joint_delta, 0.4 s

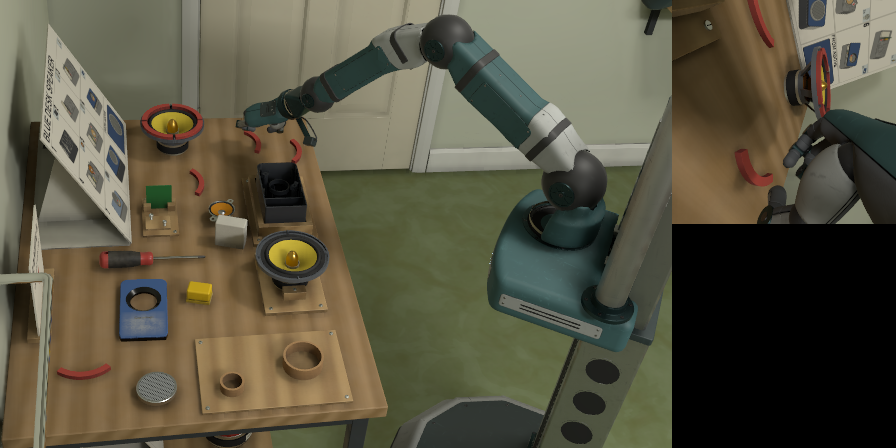R joints 14 56 81 -7 -51, 763 -190 38, 24 -54 -81, 91 41 0, 14, tips 17 26 106, 17 66 107, 7 44 73. Torso joints 613. Base. Camera 38 1463 1278, 23 -74 -64, -92 -38 10

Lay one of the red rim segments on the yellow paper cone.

R501555466484500501t500500500i499502500m500500501 B500500500
